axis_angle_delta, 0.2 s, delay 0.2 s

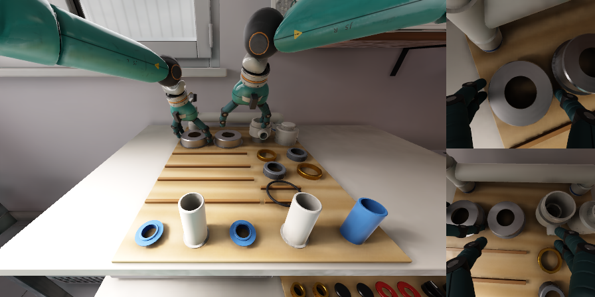R 641 -63 108, 50 4 -87, 9 -100 1, 112, tips 0 -65 146, 12 64 147, -12 64 147. L 700 108 33, 34 -14 -93, -42 -91 -1, 112, tips 0 65 145, 12 -64 147, -12 -64 147. Base. Head 0 30. Camera 198 0 269, 87 0 -50, 0 -100 0

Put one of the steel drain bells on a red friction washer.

right position: 0.0 0.0 0.0; thumb: 0.0 -0.1 0.0; index: 0.0 0.0 0.0; middle: 0.0 -0.1 0.0
left position: 0.0 0.0 0.0; gripper: 9.7; thumb: 0.0 -0.7 0.0; index: 0.0 0.9 0.0; middle: 0.0 0.9 0.0
base: 0.0 0.0 0.0
